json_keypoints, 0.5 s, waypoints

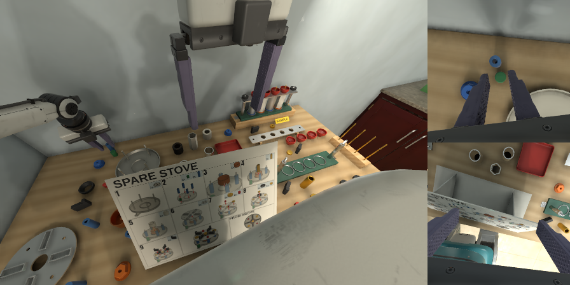R 342 -149 1198, 0 0 -100, 0 -100 0, 128. L 695 232 895, 30 4 -95, 15 -99 0, 31. Base. Head -24 49. Camera 142 -32 1368, 60 -27 -75, -41 -91 0
{"right": {"points": [341.8, -149.0, 1317.7, 341.8, -74.8, 1197.8, 341.8, -222.8, 1197.6]}, "left": {"points": [658.2, 226.4, 1009.1, 698.4, 206.4, 894.9, 691.0, 257.2, 894.9]}, "base": [0.0, 0.0, 0.000], "head": [-0.418, 0.849]}

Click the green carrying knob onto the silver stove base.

{"right": {"points": [341.7, -149.0, 1318.2, 341.7, -74.8, 1198.3, 341.7, -222.8, 1198.1]}, "left": {"points": [658.4, 225.9, 964.3, 698.8, 205.8, 850.2, 691.5, 256.5, 850.1]}, "base": [-0.1, 0.0, 0.000]}
